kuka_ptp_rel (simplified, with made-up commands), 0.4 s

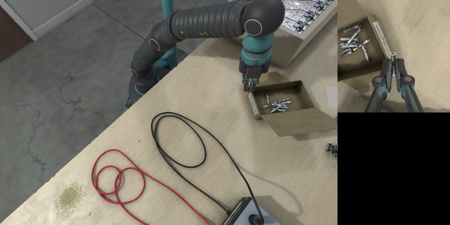R joints -68 29 32 2 110 62, 272 551 83, 3 17 -99, 12 -98 -16, 5. Torso joints 84. Camera 648 471 592, -38 -23 -90, -34 94 -10

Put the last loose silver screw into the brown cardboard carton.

PTP_REL {A1 -2.53, A2 0.90, A3 5.94, A4 0.52, A5 -11.53, A6 12.61}
GRIP(0.0)
